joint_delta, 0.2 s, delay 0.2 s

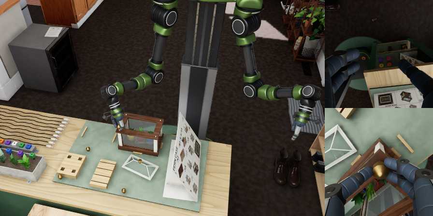R joints 34 7 99 40 -98 105, 476 -402 1037, 0 0 -100, -65 -76 0, 17, tips 0 -17 145, 12 16 147, -12 17 147. L joints 51 18 107 37 -103 131, 435 558 1174, 0 0 -100, 97 -24 0, 59, tips 0 39 145, 12 -38 147, -12 -38 147. Torso joints 825. Base. Camera 1560 82 2301, -71 -15 -69, -21 98 1

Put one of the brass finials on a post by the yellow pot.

R500500495500504496485t500511496i500489496m500489496 L500500500500500500501t500499500i500500500m500500500 B500500500
